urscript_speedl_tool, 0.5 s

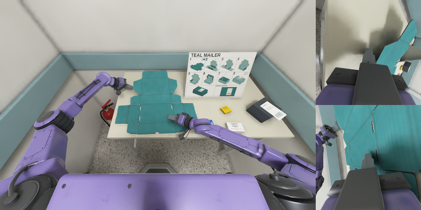R 81 592 321, -65 53 54, 65 76 4, 0. L -207 588 577, 60 71 37, 76 -65 3, 0. Base. Head 0 55. Camera 610, 0 82 57, 100 0 0

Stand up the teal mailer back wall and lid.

speedl(in_tool([0.000, 0.000, 0.000, 0.00, 0.00, 0.00]), a=5) # right
rq_move(255) # right
speedl(in_tool([-0.003, 0.093, -0.022, -0.35, -0.07, -0.12]), a=5) # left
rq_move(255) # left
set_base([0.000, 0.000, 0.000])
set_head([0.00, 0.00])
